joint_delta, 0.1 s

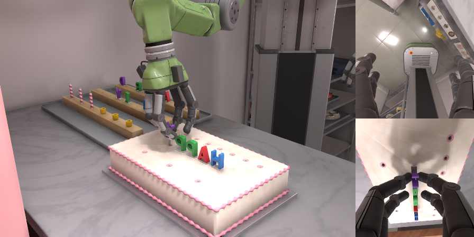R joints 28 36 11 56 144 129 -26, 590 -420 113, 8 16 -98, -69 72 6, 5, tips 18 -10 147, 18 11 147, -18 19 147, -18 -19 147. L joints -20 -44 86 71 120 148 -130, 378 86 159, 0 0 -100, 0 -100 0, 126, tips 18 74 147, 18 -74 147, -18 -74 147, -18 74 147. Torso joints 814. Base. Camera 1308 -376 414, -93 -5 -36, -4 100 -1

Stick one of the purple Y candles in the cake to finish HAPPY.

R500499494500509487507495t500507497i500489496m500500500r500500500 B500500500
